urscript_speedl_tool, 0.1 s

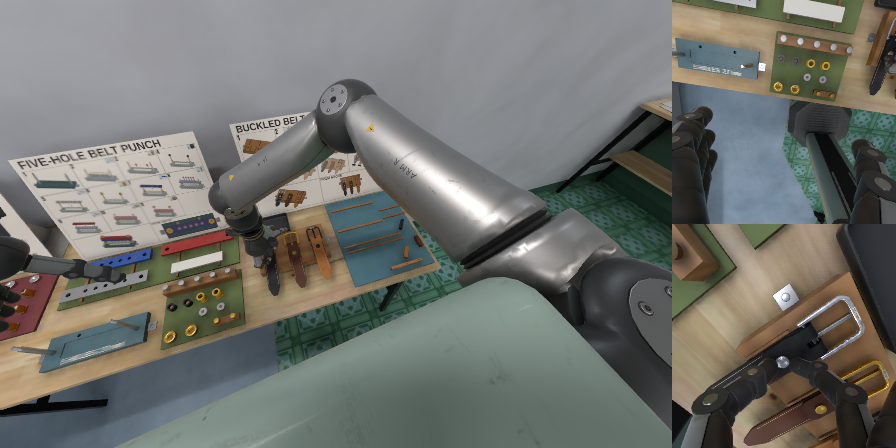R -216 645 336, 1 100 4, 21 -4 98, 10, tips 0 -15 145, 23 103 129, 0 13 147, -23 102 129. L -441 355 120, 0 100 0, 93 0 37, 126, tips 0 76 145, 23 -74 147, 0 -74 147, -23 -74 147. Base. Head -22 54. Camera 702, 0 81 59, 100 0 0

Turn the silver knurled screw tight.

speedl(in_tool([0.000, 0.000, 0.000, 0.00, 0.00, 0.00]), a=5) # right
rq_move(239) # right
set_thumb([0.000, 0.018, -0.002]) # right
set_index([0.000, 0.000, 0.000]) # right
set_middle([0.000, -0.017, -0.005]) # right
set_ring([0.000, 0.000, 0.000]) # right
speedl(in_tool([0.000, 0.000, 0.000, 0.00, 0.00, 0.00]), a=5) # left
rq_move(0) # left
set_thumb([0.000, 0.000, 0.000]) # left
set_index([0.000, 0.000, 0.000]) # left
set_middle([0.000, 0.000, 0.000]) # left
set_ring([0.000, 0.000, 0.000]) # left
set_base([0.000, 0.000, 0.00])
set_head([0.00, 0.00])
